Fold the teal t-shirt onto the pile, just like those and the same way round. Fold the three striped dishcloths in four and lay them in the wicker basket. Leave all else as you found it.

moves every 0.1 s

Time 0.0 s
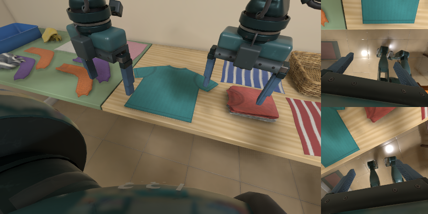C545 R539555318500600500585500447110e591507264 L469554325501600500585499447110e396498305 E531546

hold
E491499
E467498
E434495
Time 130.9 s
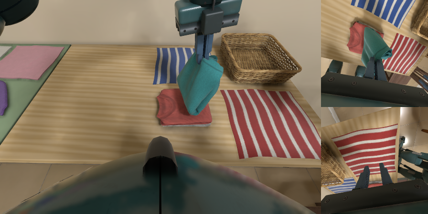C551 R605569312474596506498506400028e632533236 L526553330516599500598484509004e445509312 E500552

L521502500501507499500
L518502500501506499500
L515502499501505499500
L511501499501504499500
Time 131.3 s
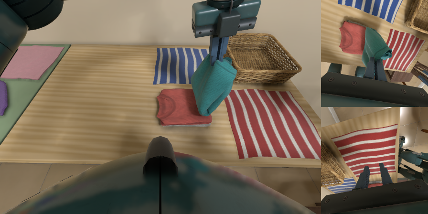C551 R605569312474596506498506400028e632533236 L534554330517599500599483500004e453510312 E500552

L508500500501503499500
L505500500
L502500500500501500500
hold
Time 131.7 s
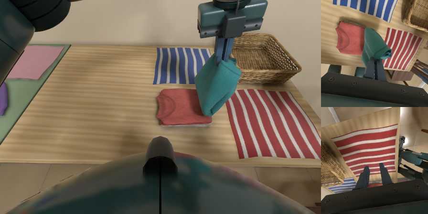C551 R605569312474596506498506400028e632533236 L536554330518598500598482497004e455510311 E500552

hold
hold
hold
hold
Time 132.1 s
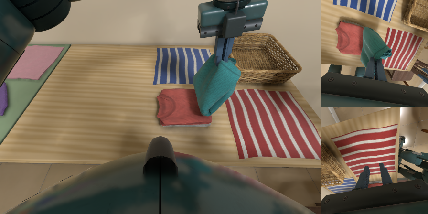C551 R605569312474596506498506400028e632533236 L536554330517598500598483497004e455510312 E500552

hold
hold
hold
L502502500
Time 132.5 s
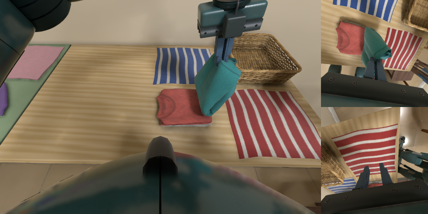C551 R605569312474596506498506400028e632533236 L536554330517598500598483497004e455510312 E500552

L505504500500500499500
L508506500500501498500
L509507501500501497500
L508510501500500497500
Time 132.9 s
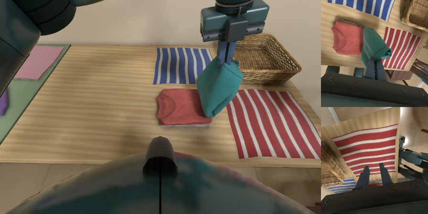C551 R605569312474596506498506400028e632533236 L539556330520598500598480497004e456512312 E500552

L505512500500500496500
L503513499500500495500
L500513500500500495500
L498511501500500495500
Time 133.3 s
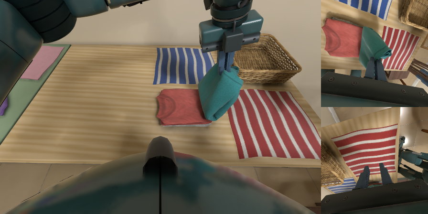C551 R605569312474596506498506400028e632533236 L541561330526597500597474497004e454516313 E500552

L495509501500500495500
L491507500500500495500
L488506500500500495500
L486505500500500495500
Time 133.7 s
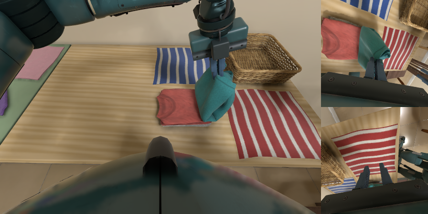C551 R605569312474596506498506400028e632533236 L537565330533594499594467497004e446519315 E500552

L485505500500501495500
L486505500500501495500
L487506501500500495500
L488507501500500495500
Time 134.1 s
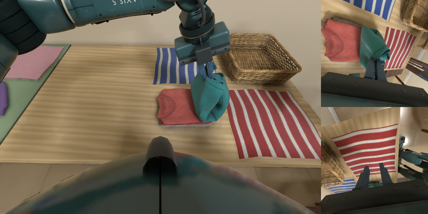C551 R605569312474596506498506400028e632533236 L532566330539592499592461497004e436523316 E500552

L488507500500500495500
L488507500500500496500
L489507500500500496500
L490507500500500496500
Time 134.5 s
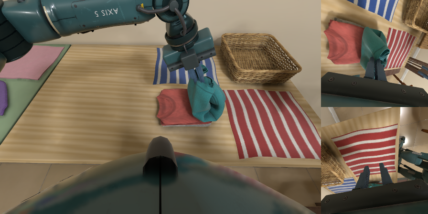C551 R605569312474596506498506400028e632533236 L526570330546589499589454497004e428527315 E500552

L491506500500500496500
L493505500500500497500
L495503500500500498500
hold
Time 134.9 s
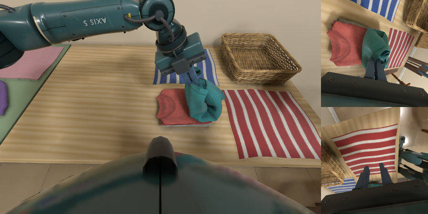C551 R605569312474596506498506400028e632533236 L523572330550587499587450497004e423529314 E500552

hold
hold
hold
L497501501500500499500
L495501501500500498500
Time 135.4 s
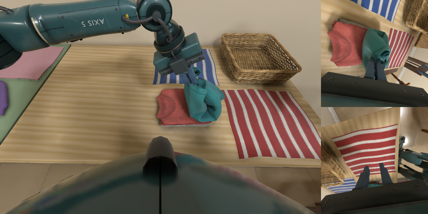C551 R605569312474596506498506400028e632533236 L522572330550586499586450497004e422530314 E500552

L491502500500500497500
L489503499500500496500
L488504500500500496500
L488504500500500496500
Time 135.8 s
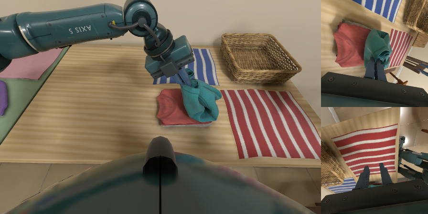C551 R605569312474596506498506400028e632533236 L518573330555584499584445497004e416532313 E500552

L488505500500500496500
L489506501500500495500
L489507501500500496500
L490508500500500496500
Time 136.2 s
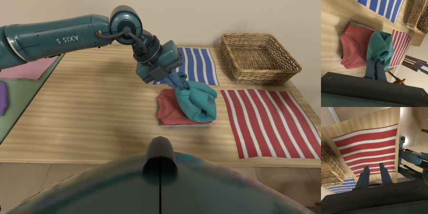C551 R605569312474596506498506400028e632533236 L513576331560580500580440497004e409536310 E500552

L491509500500500496500e486507493
L491510500500500496500e487507493
L491511500500500496500
L492512500499501496500
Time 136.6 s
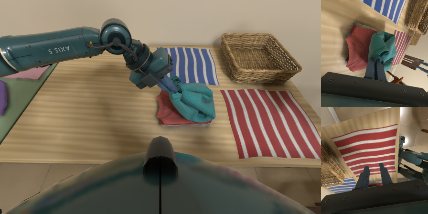C551 R605569312474596506498506400028e632533236 L509580331564577499576436497004e404540307 E500552

L492512500499500497500
L493512500500500498500
L494512499501500498500
L495512499500500497500
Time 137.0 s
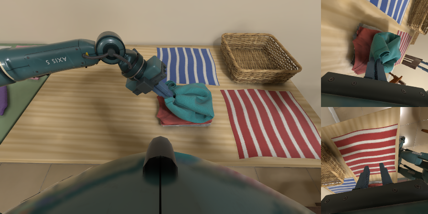C551 R605569312474596506498506400028e632533236 L507585330567574499574433497004e400544304 E500552

L496509500
L498506501
L499503501
hold
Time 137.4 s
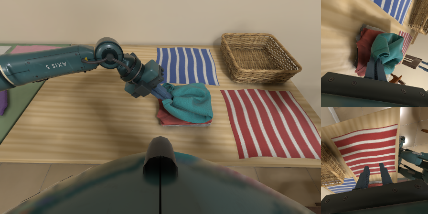C551 R605569312474596506498506400028e632533236 L506587331568573499573432497004e399546303 E500552

hold
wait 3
L499502499500500499500
L499505499
L498507499
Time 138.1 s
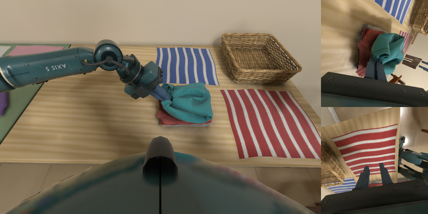C551 R605569312474596506498506400028e632533237 L505589330569573499573431497004e398547303 E500552

L498507500500500500510
L498506500500500500506
L498504501500500500514
L497502501
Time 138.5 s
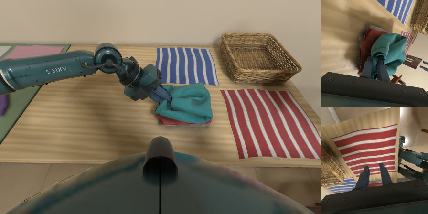C551 R605569312474596506498506400028e632533237 L505590331569573499573431497018e398548302 E500552

L495502500500500500512
L494501500
L492502500500500501504
L490502500
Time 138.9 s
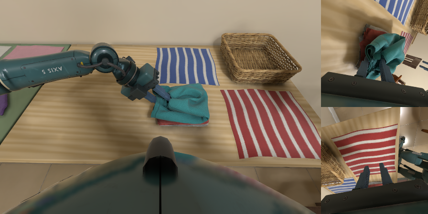C551 R605569312474596506498506400028e632533237 L502590331569572499572431497029e396548301 E500552

L488502500
L486502499
L484502499
L482502500
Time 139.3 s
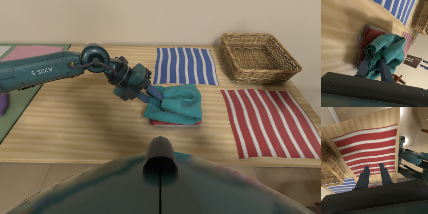C551 R605569312474596506498506400028e632533237 L496590331569572499572431497029e392547298 E500552

L482501500
L481499500
L481497500499500501500
L481492500498498505500
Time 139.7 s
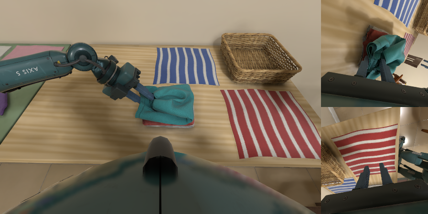C551 R605569312474596506498506400028e632533236 L489589331568574499574432498030e387547294 E500552

L483487500497496510500e497480501
L485482500495493513500
L487478500494491514500
L491476500494490514500
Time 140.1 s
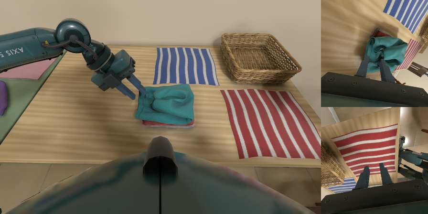C551 R605569312474596506498506400028e632533236 L483581331553585500584447511030e387538295 E500552

L495478500494490513500
L498486500496494509500
L499495500
hold
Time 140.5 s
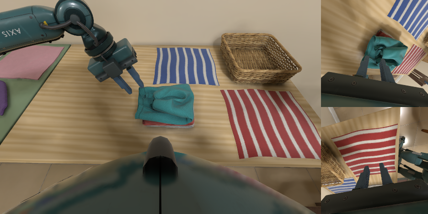C551 R605569312474596506498506400028e632533236 L482576331544590499588457519030e390532298 E500552

hold
L504501501502502496500
L507503501503504492503
L508504501504506489500
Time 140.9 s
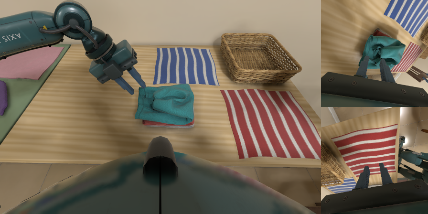C551 R605569312474596506498506400028e632533236 L483577331550586500585450515033e389534297 E500552

L510503502504506488500
L510503502504506488500
L510503502505506488500
L509502501504506489500
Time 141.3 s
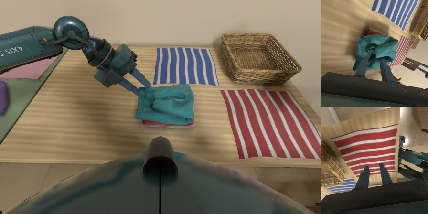C551 R605569312474596506498506400028e632533236 L488578332565576500576435504033e387540295 E500552

L508502500503505491500
L504501501502503494500
hold
L500500500
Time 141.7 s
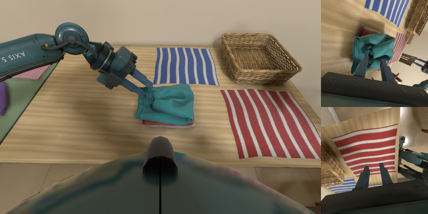C551 R605569312474596506498506400028e632533236 L489578332570571499571430499033e387543294 E500552

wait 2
L502502500
L505504500
L507506500
L509507500500500501500
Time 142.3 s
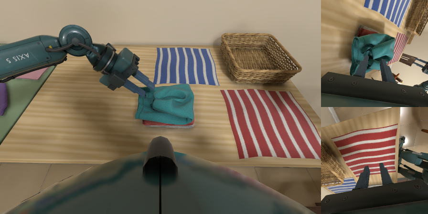C551 R605569312474596506498506400028e632533236 L491580332570571499571430499033e388544295 E500552

L509508500
L509508501
L509508501e507500506
L509508501
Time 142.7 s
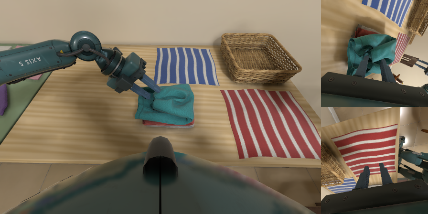C551 R605569312474596506498506400028e632533236 L495583332569572499572431499033e391545297 E500552

L509508500
L509508500
L507506500
L506505500
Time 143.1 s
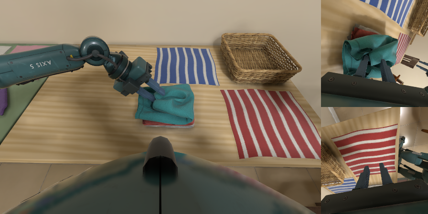C551 R605569312474596506498506400028e632533236 L498586332569572499572431499033e393546299 E500552

hold
hold
hold
L500500500500500500490
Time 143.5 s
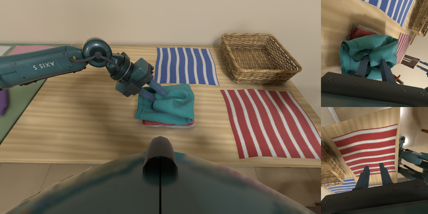C551 R605569312474596506498506400028e632533237 L499587332569572499572431499033e394546300 E500552

hold
L500500500500500500493
hold
hold
hold
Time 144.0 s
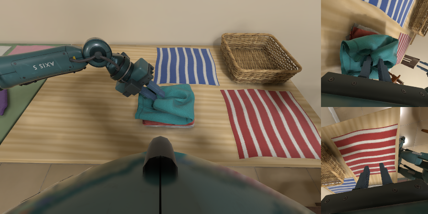C551 R605569312474596506498506400028e632533237 L499587332569572499572431499020e394546300 E500552

L500500500500500500490
hold
hold
hold
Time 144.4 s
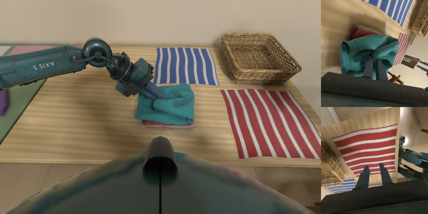C551 R605569312474596506498506400028e632533236 L499587332569572499572431499009e394546300 E500552

L500500501500500500495
L500500501500500500495
L500500500
hold
hold
L500500500500500500490
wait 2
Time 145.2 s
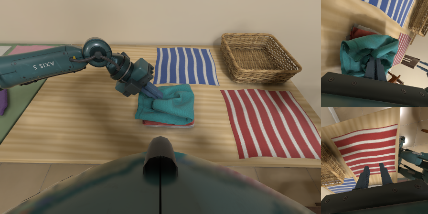C551 R605569312474596506498506400028e632533236 L499587332569572499572431499004e394546300 E500552

L499498501
L499496502
L498493503
L497492504
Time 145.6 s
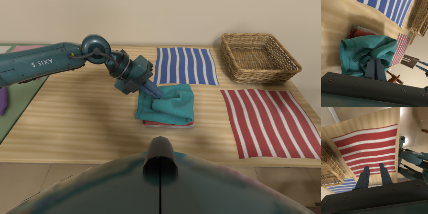C551 R605569312474596506498506400028e632533236 L499585333569572499572431499004e394545300 E500552

L495492506
L495493506
L495495506
L495497507
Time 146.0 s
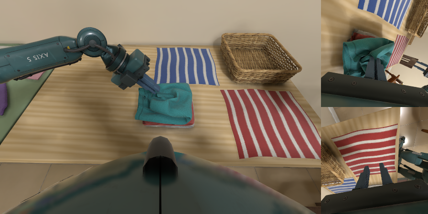C551 R605569312474596506498506400028e632533236 L496582336569572499572431499004e393544300 E500552

L494498508
L493499509
L493500509
L493500509
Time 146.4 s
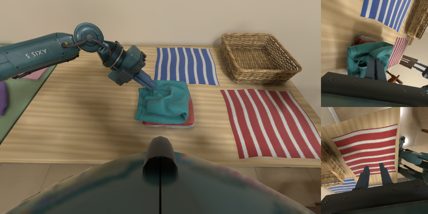C551 R605569312474596506498506400028e632533236 L494582340569572499572431499004e393544299 E500552

L493499509
L492499509
L493501508
L494502507
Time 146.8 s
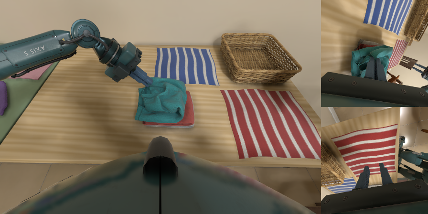C551 R605569312474596506498506400028e632533236 L491582343569572499572431499004e393545299 E500552

L495505506500501500500
L496507506
L497507504
L498504503
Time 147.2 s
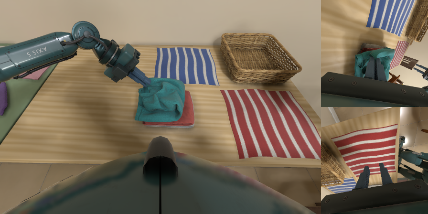C551 R605569312474596506498506400028e632533236 L489584345569572499572431498004e393546299 E500552

L499502501
hold
L500500500
hold
R499500500
R496499500500498499500 L500500500498500500500
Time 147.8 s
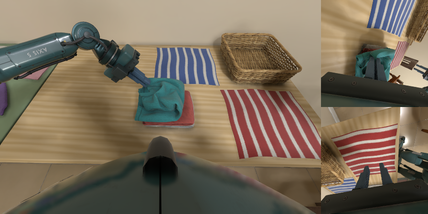C551 R605569312474597506498506400028e632533236 L489585346569572499572431499004e393546299 E500552

R491498500501496499500 L500500500496500500500
R485497500502495498500 L500500500494500501500
R481495500503493497503 L500500500492500501500
R476494500504491495500 L501500499491500501500
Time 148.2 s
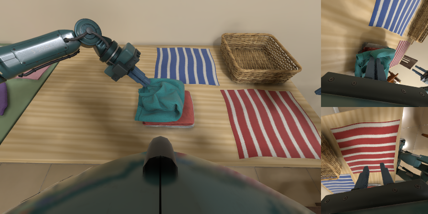C551 R598567312478597507508509401031e632532238 L489585346568573491573432505004e395546300 E500552

R471494501504490495500 L501500500490500501500
R467494501504488494500 L500500500490500501500
R465493501505487494500 L500500500490500501500
R464493501505487494500 L500500500491500502500
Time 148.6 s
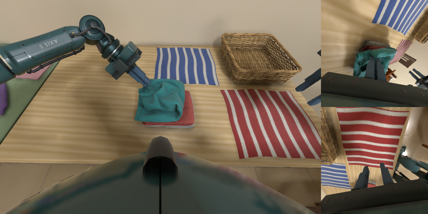C551 R584564312485598510526514404031e632531245 L489585346567572481574435515004e399546303 E500552

R463494501505487494500 L500500500491500502500
R463495502505487494500 L500500500490500501500
R463496502505487494503 L500500500490500501500
R463496502506487494500e489487532 L501500499490500501500
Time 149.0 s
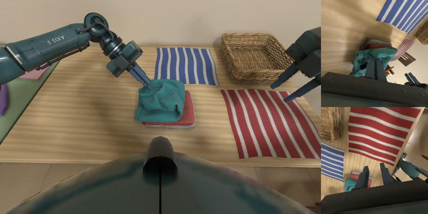C551 R568562313493599516545517413034e630528258 L489585346565570471576439524004e403547306 E500552

R463497502506487494500e487486533 L501500500491500501500
R463497503505487494500 L500500500493500501500
R462499504505487494500 L500500500495500501500
R462499503505487494500 L500500500497500501500
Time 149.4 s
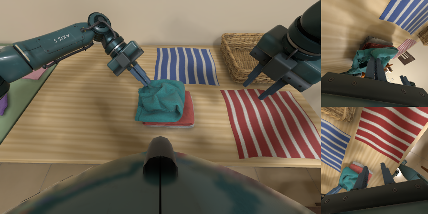C551 R552561315498597523563519425034e623523273 L489585346564568464577443529004e407547307 E500552

R462499503505487493500
R462499503504487493503
R461500504502487492500
R460501504502488491500e456485538
